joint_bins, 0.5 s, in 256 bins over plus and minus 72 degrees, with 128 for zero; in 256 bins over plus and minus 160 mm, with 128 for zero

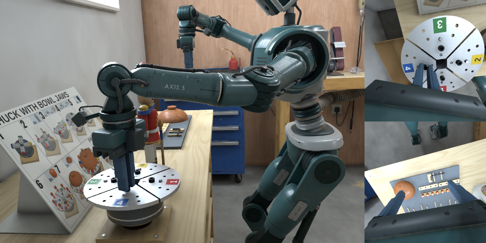R joints 116 33 -90 103 -65 99 -108, 402 -108 283, 0 0 -100, 0 100 0, 110. L joints 72 64 -51 48 69 -101 138, 462 629 126, 0 0 -100, -35 -94 0, 10. Torso joints 405. Base. Camera 262 1182 403, 14 -96 -26, -99 -12 -6

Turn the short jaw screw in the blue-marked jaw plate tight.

128 128 128 128 128 128 128 255 131 129 120 129 133 130 26 1 129 128 128 128
